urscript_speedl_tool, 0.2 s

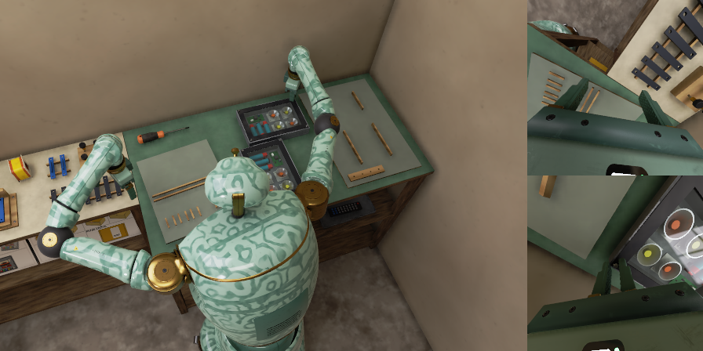R 184 1283 1197, 0 100 0, -37 0 -93, 15. L -403 1222 714, 0 100 0, -67 0 74, 90. Base. Camera 2138, 4 85 53, 100 -5 0

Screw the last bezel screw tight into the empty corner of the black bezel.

speedl(in_tool([0.000, 0.002, 0.000, 0.00, 0.00, -2.06]), a=5) # right
rq_move(220) # right
speedl(in_tool([0.000, 0.000, 0.000, 0.00, 0.00, 0.00]), a=5) # left
rq_move(46) # left
set_base([0.000, 0.000, 0.00])
